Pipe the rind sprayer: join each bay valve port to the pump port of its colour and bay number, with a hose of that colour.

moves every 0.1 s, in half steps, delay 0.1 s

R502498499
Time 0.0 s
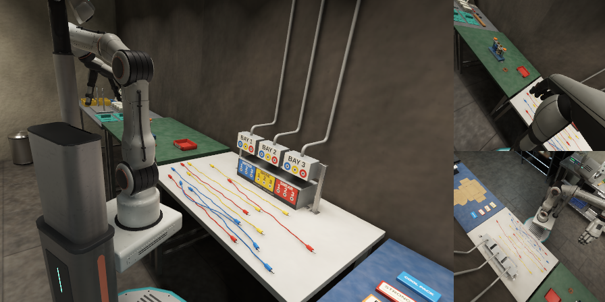C521 R363562554499600500553500585136t521485675i530648677m506649678r482650673l460647646e428518458

B495498500
B485495500
B475491500
B474491500
B484494500
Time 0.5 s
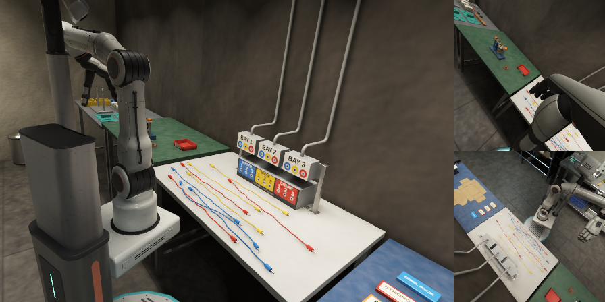C521 R361562544499600500553500585136t521484675i530648677m506649678r482650673l460647646e426518449

hold
hold
hold
hold
hold
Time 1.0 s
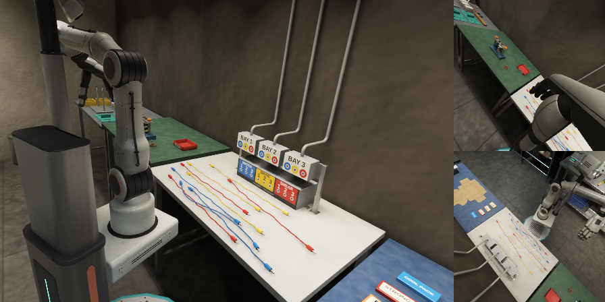C521 R360562544499600500553500585136t521484675i530648677m506649678r482650673l460647646e426518448

hold
hold
R502500499
R502508499e500510500
R502522499e499524502
R502536499e499536502
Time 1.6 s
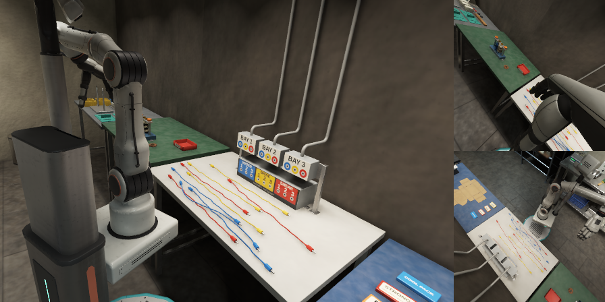C521 R360565543499600500553500585136t521484675i530648677m506649678r482650673l460647646e426520448

R502546501e500540500
R502550501e500542500
R502546499e500542500
R502542499e500542500
R502538499e500542500
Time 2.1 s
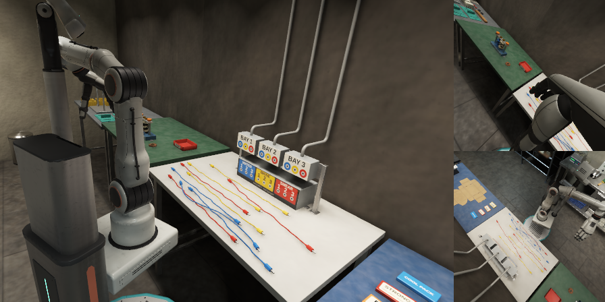C521 R360578543499600500552500585136t521484675i530648677m506649678r482650673l460647646e426531448

R502540499e500542500
R502538499e500542500
R502540499e500540500
R502538499e499540502
R502536499e498540501
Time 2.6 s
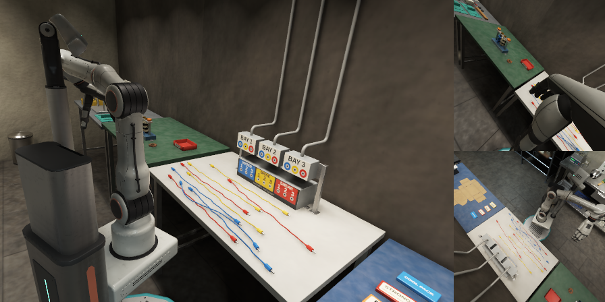C521 R360589543499600500553500585136t521484675i530648677m506649678r482650673l460647646e427543448

R502530499e498540501
R502520501e498534501
hold
hold
hold
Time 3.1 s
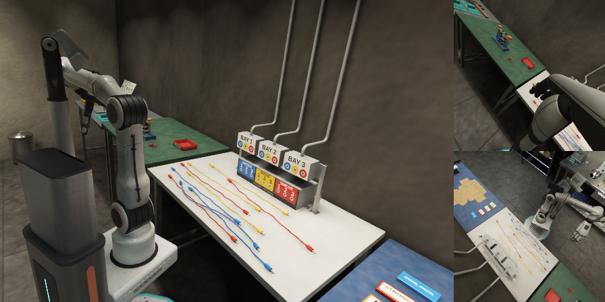C521 R360593544499600500552500585136t521484675i530648677m506649678r482650673l460647646e426549448

hold
hold
hold
Ri498500500m500482499r500493501l500499500
Ri495500500m500444486r500461498l502479508
Ri493500499m502422452r502417467l507436502
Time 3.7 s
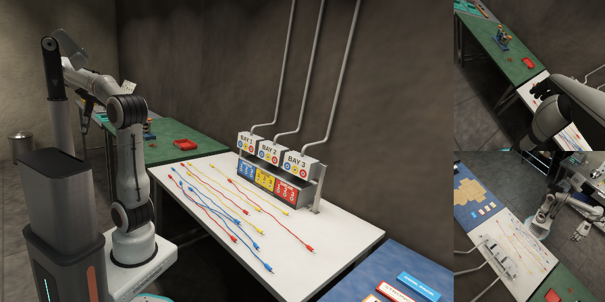C521 R360593544499600500552500585129t521485675i527648677m505621675r482634674l461640649e426549448

Ri494500499m503440433r503422431l510414467
Rm503475449r502458431l506439435
Rr501492461l502479443
Rm500499494r501500488
Rr501501496l501500496
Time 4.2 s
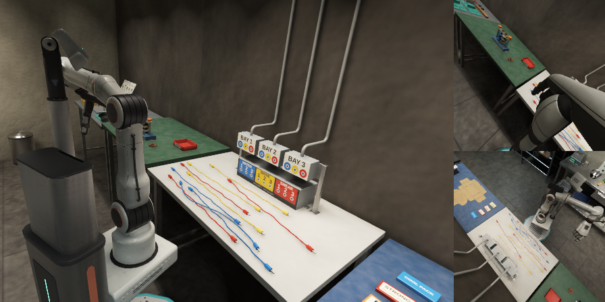C521 R360593544499600500553500585100t521484675i521648676m509562607r485556596l469555588e426549448

Rl501500497
Rr500501498
Rr500500499l501501498
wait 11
R524502505t500501501i500495502
R547506511t500506501i500486502
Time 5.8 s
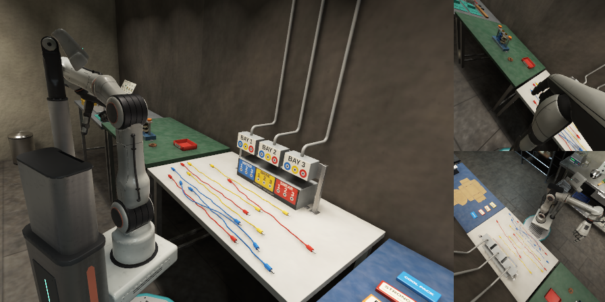C521 R361594544499600500552500585099t521484675i521648676m508561606r486557594l470555585e427549447

R568514518498498499500t500512502i500482502
R579522523t500514501i500488500
R586528525i500490500
R593530523i500489499
R596532522t500504499i500489500
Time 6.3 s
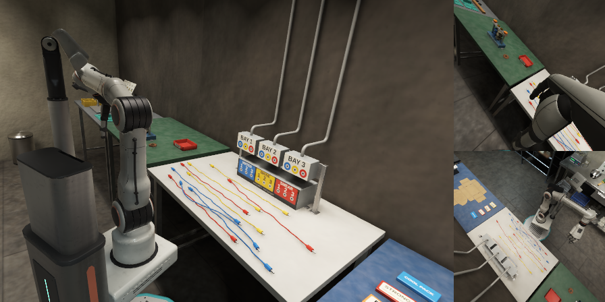C521 R381599549499600499551501586072t522500677i522625678m508561606r486557594l470555585e434550439

R593534523t500510500i500489498
R594536521t500512500i500488489
R594536519502502499500t500511500i501488483
R595536517t500511500i502489483
R595538517504502501500t500510495i502490490
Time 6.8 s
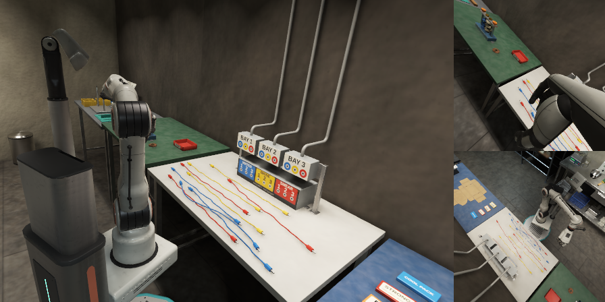C521 R406609555499600499552501586047t521514677i522604663m508561606r486557594l470555585e434551430

R594538515504504501500t500510489i501491496
R594538513504504501500t501511480i500498499
R592538512506504502500t501511483i500497500
R595540511506504502500t501510490
R595542509506506502500t500502501i501497499l500500499
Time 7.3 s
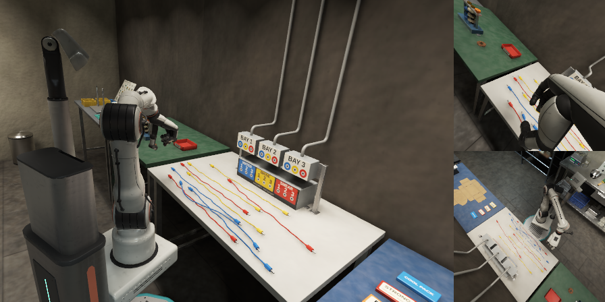C521 R431620560496600501554501584024t523533656i524595657m508561605r486557594l470555585e428552425

R595540509507506504500t501506501i502490496m500501497r500500497l500501497
R596540507507508504500t501499499i500499500m500501500r499500500l500500499
R596540505507508504500t500500497r500500501l500500501
R596540507509508505500t501502499m500500502
R596540507508508507500
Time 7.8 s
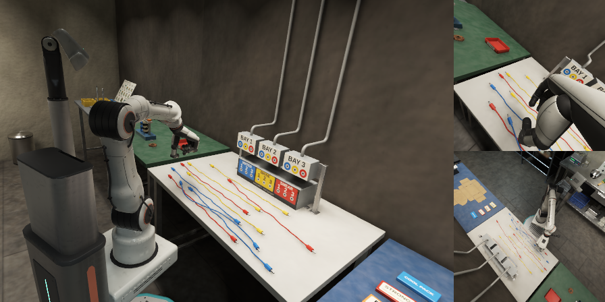C521 R456631562491599507558500581020t524536655i525592656m509562605r486557594l470555584e422551430

R596540507508510507500
R594540506508510507500
R595540509508510507500t500501499
R597540511510510507500
R595540511510510507500
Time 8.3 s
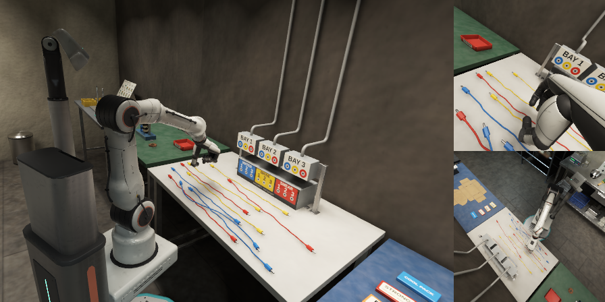C521 R481642565483597515564500577016t525540655i524592657m509562605r486557594l470555585e425549445

R593542510510510507500
R592544514510510507500
R591544516510510507500
R589546517510512509500
R584550518512512510500
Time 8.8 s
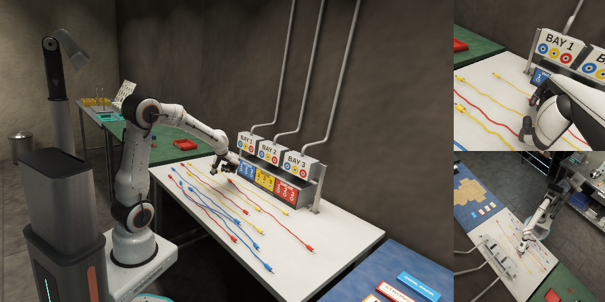C521 R506653570476594524570499571016t525540654i524592657m509562605r486557594l470555585e440551461

R572550519512512510500
R556546516510512509500
R532536513510510507500
R514528510509508505500
R501514504
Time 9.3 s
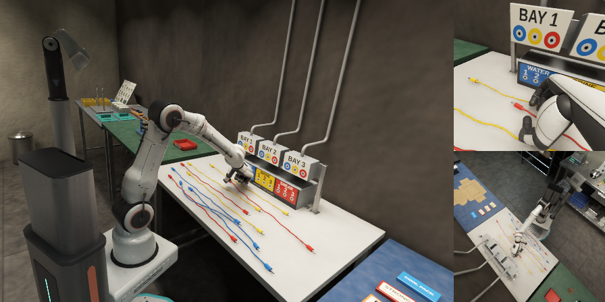C521 R521665574470589535577501564016t525540654i524592657m509562605r486557594l470555585e453556470

hold
hold
R500498500500502500500
hold
hold
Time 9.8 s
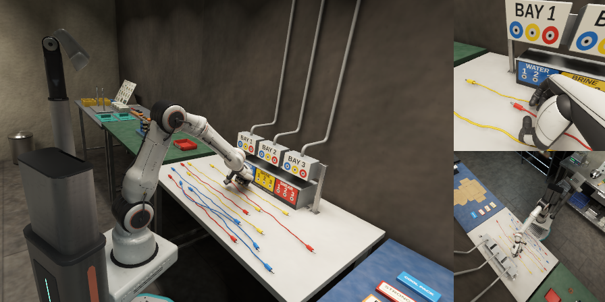C521 R521666575470588536578500563016t525540654i524592657m509562605r486557594l470555585e453556470

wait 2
R498496499
R497496497
hold
R499498498
hold
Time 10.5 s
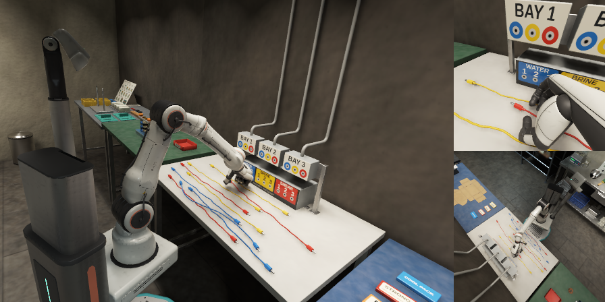C521 R521666575470588536578500563016t525540654i524592657m509562605r486557594l470555585e452556470

hold
R497498510t500505500i501495500
R496500520
R495512517i500495500
R496522507t500502500i500496500
R498524501t500502500
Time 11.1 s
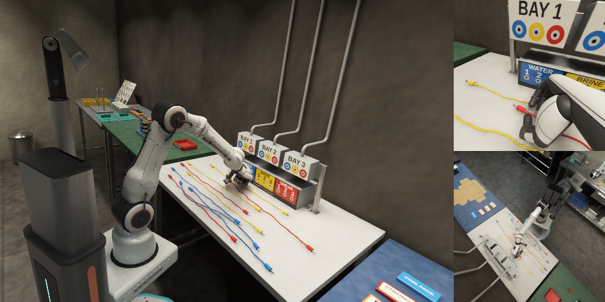C521 R520669578470588536578501563008t525545654i525587657m509562605r486557594l470555585e454557473

R498516499t500502500
R498508499t500500499i500497499
Rt500505498i501493497m500500497r500500497l501500497
Rt500501500i500499499m500500501r499500500l501500500
Ri500502501m500500501r500500501
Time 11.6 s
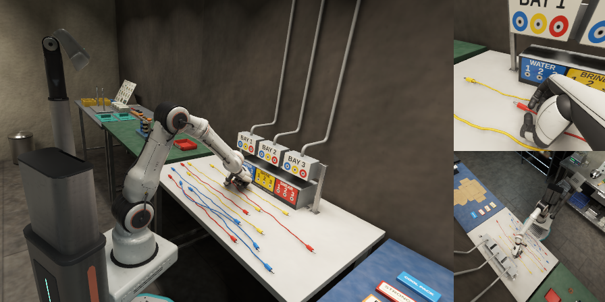C521 R520671579470588536578501563001t525549653i526582655m509561604r486557592l470555583e455557474

hold
R499500498
R499504498
R501506498
Ri499501500
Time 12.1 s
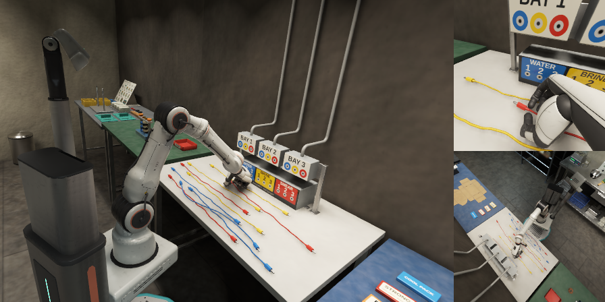C521 R520672579470588536578500563004t525548654i526584656m509562605r486557594l470555585e455558474

hold
Rt499500501
hold
R499504498i499502501
R499508498t499500501
R499510498
hold
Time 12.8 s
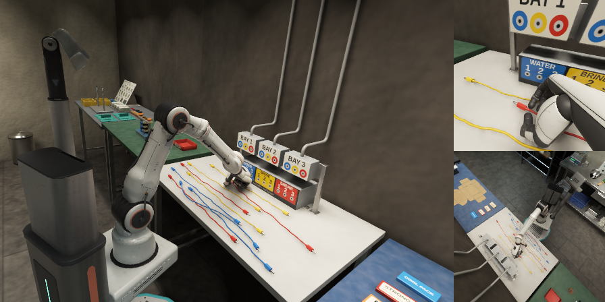C521 R520672579471588537578500563004t525548654i525585656m509562605r486557594l470555585e455558474

hold
R501510502t499504501i500497501
R505508506i500496501
R503508505i500496501
Rt499503501i501496501
Rt499503500i501496500
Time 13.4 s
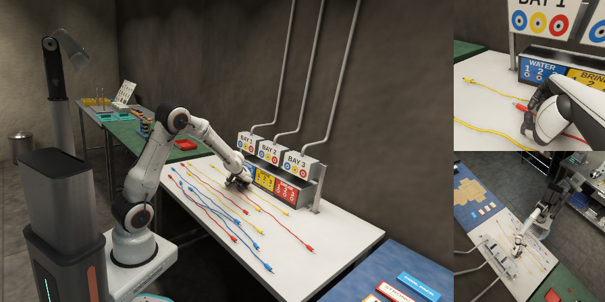C521 R521672579471588536578500563000t526552654i526580656m509561605r486557594l470555585e456558474

Ri500496500
Rt499503500i500496500
R498506499i500501500
R498496499t499500500i500499500
R498484499t499503498i500496498m500500499r500500498l500500498
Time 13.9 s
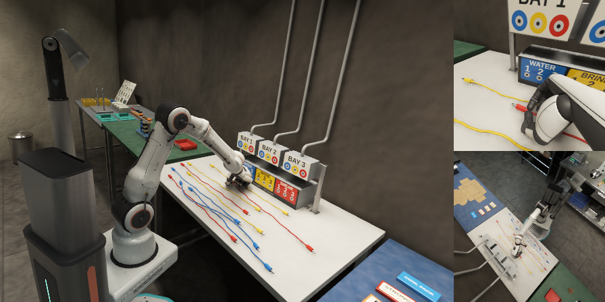C521 R521672579471588536578500563000t526555654i527578656m509561605r486557594l470555585e455558474

R501466496m500500496r500500496l500501497
R504454493m500500496r500500496l500500496
R508452488t500503499m500500495r500500496l501501496
R511458484m500500496r500500496l501501497
R508476488m500500496r500501497l500501497
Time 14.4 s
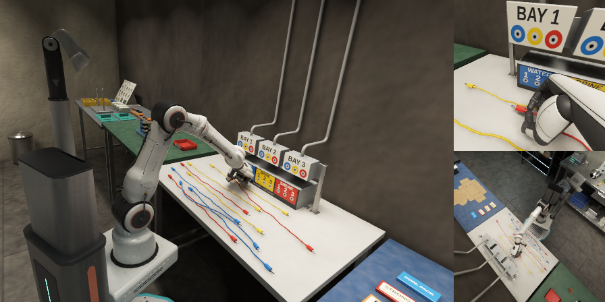C521 R522662578471588536578500563000t525554654i526576656m509562599r486557589l470556580e452556470

R502492494500500500500m500501497r499501497
Rm500501497r499502498
R498498499r499502498l501501499
R499494498r500501499l501500499
R493476490500504500500m500500501r500500501l501500500
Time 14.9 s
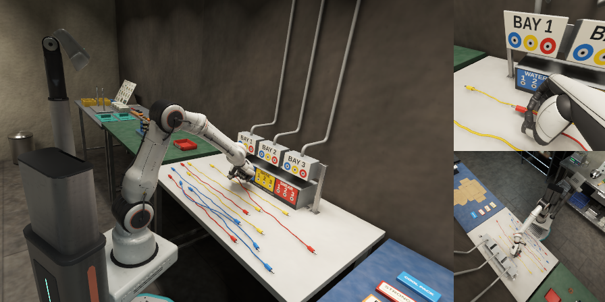C521 R523660577471588536578500562000t525555654i526577656m509563595r486559585l470558577e452555469

R485456479501508498500m500499502l501499502
R480436469501514498500m500499503r500500502
R480426463501518498500m500500503
R485426458501520498500r500499502l500500501
R494432455499520498500m500500502l500500501
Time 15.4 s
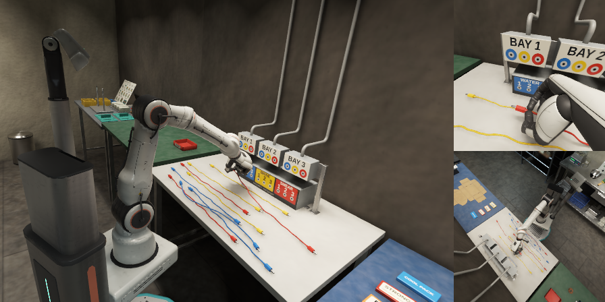C521 R519644569478588542586498551000t525555654i526577656m509562598r486558587l470557579e437550457

R506442452499522498500l500500502
R517450449499526498500r500500501
R530462446499530498500m500500501
R541470445499530496500r500500501
R547484445499530496500l501499500
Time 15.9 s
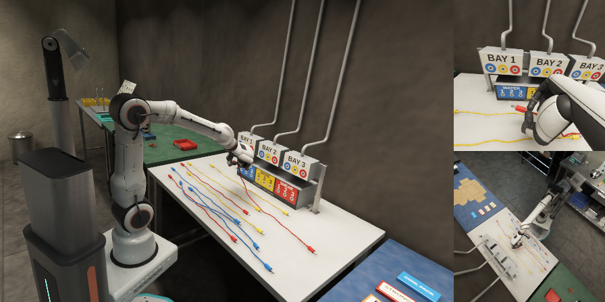C521 R525632555491588546596495528000t525555654i526577656m509561600r486558589l469557581e426549447

R552492444499532498500
R556498443499532496500
R557502446499530496500
R557508448499530496500
R554512449499530496500
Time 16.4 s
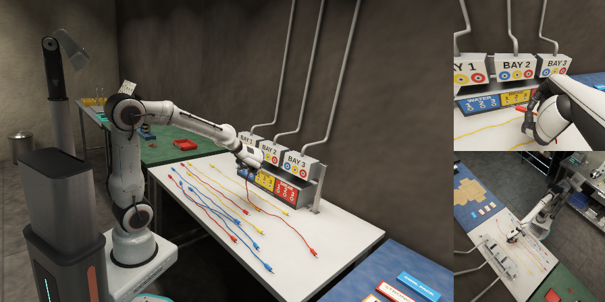C521 R540631541506588547600493500000t525555654i526577656m509561600r486558589l470556581e425549446

R552514449499532496500
R555516447499532496500
R552520449499532496500
R552526450499534496500
R552530450500534494500
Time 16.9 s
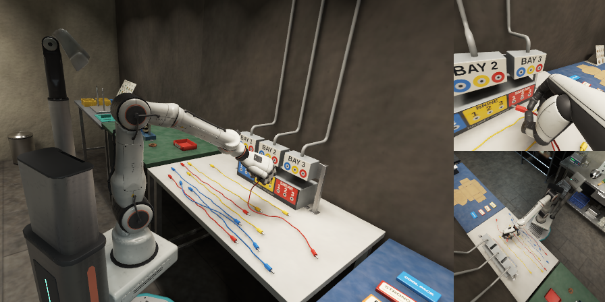C521 R555637527522587544595491471000t525555654i526577656m509561600r486558589l470556581e430549449

R551536452500536494500
R548544458500538494500
R545550465500538494500
R543558473500538494500
R539560480500536494500
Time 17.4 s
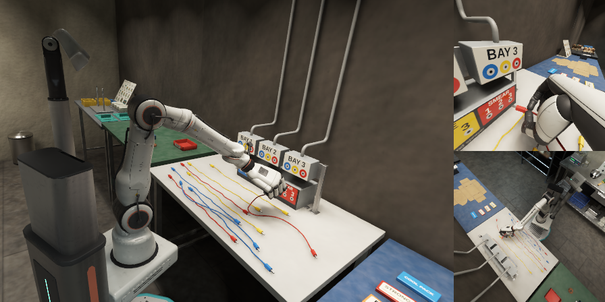C521 R569649516539586535580488441000t525555654i526577656m509561600r486558589l470556581e442551458

R534558491499534496500
R527552500499530496500
R521544506499524496500
R515532506499516498500
R507518504501508498500
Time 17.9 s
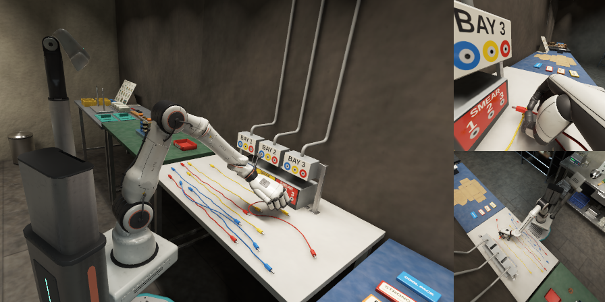C521 R576662516548584524563486424000t525555654i526577656m509561600r486558589l470556581e455557470

R500506500501504498500
R499498498
hold
Rr500500499
Rm499501499l500501499
R503494503
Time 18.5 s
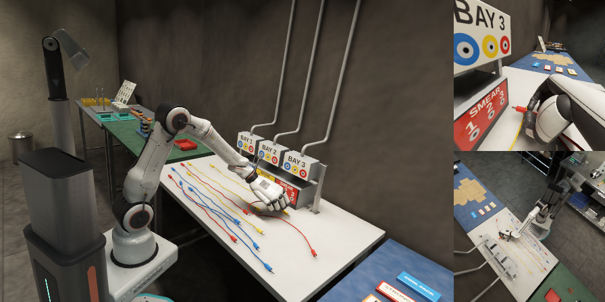C521 R577663516549584523562485423000t525555654i526577656m509561600r486557589l470556581e456557471

R510486509
R515482515
R516480517
R513484514r500501499
hold
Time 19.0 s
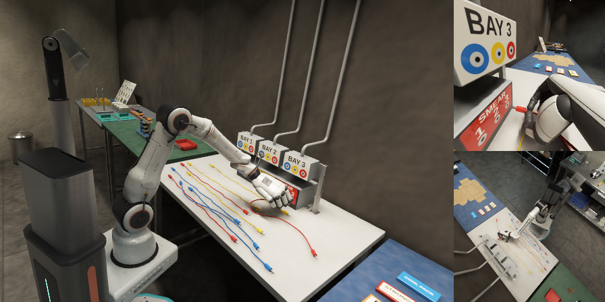C521 R580659519549584523562485423000t525555654i526577656m509562599r486558588l469557580e457558472

hold
hold
R500498500
R504498501
R507498504
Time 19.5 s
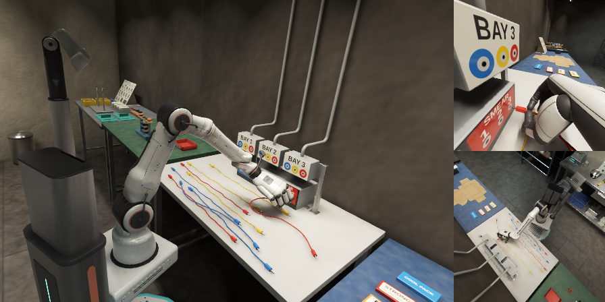C521 R581659520549584523562485423000t525555654i526577656m509562599r486558588l469557580e458558473

R510498507
hold
R502498501
hold
hold
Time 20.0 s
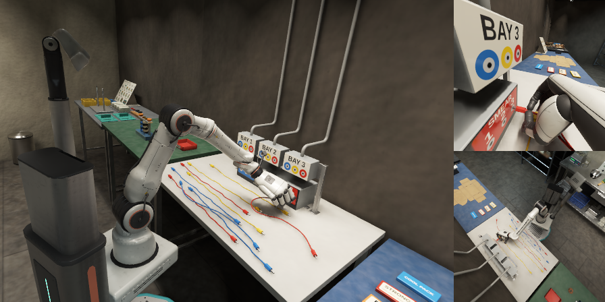C521 R583659521549584523562485423000t525555654i526577656m509562599r486558588l469557580e459559473

hold
R500504500
R502510499
R506508502
R508502507
R511498512
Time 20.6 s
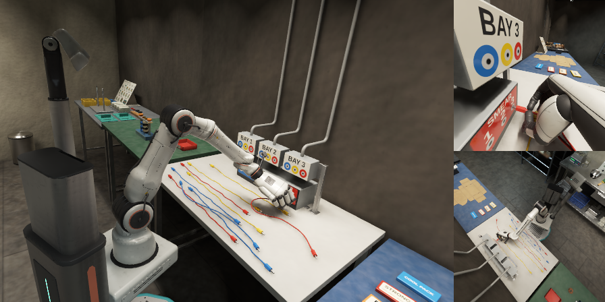C521 R583661521549584523562485423000t524555654i526577656m509562599r486558588l469557580e460560474

R516498515
R518498516t501504498i501496498
R522496519500498500500i501495498
R519496520t502505498
Ri501494498
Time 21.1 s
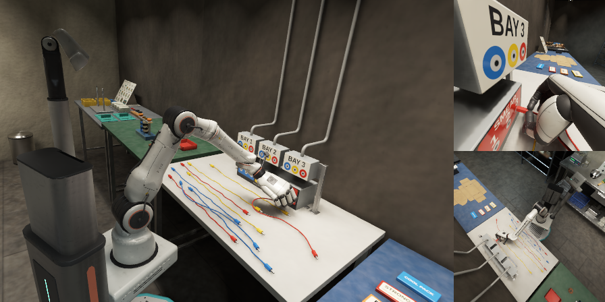C521 R586661523549584523561486422000t523554654i527576655m509562599r486558588l469557580e462561476

Rt502506498
Rt502507497i501493498l501500499
hold
hold
Rt502509497i501492497m500500499r499500499
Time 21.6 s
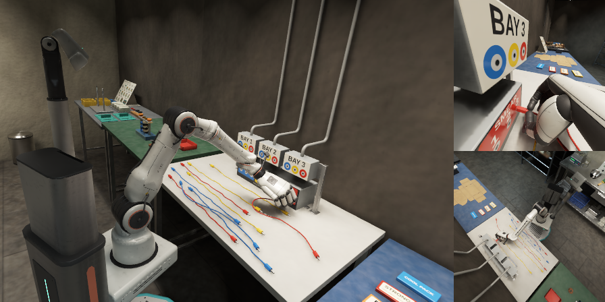C521 R586661523549584523561486422000t523554654i526576655m509562599r486558587l470557579e462561476

hold
Rt503510496i502491496m500500498l500500499
hold
Rt503511495i502489495r500501499
hold
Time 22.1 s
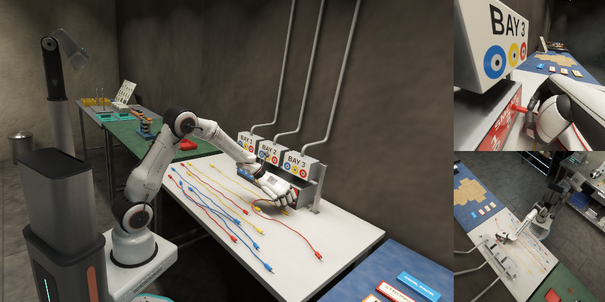C521 R586661523549584523561486422000t523555654i527576655m509562597r486558587l469557578e462561476

hold
Rt503513494i502488494m500500499r500500499l501500499
hold
Ri502487494m500500498r500500498l501501499
Rt504514493i503486493l500501499
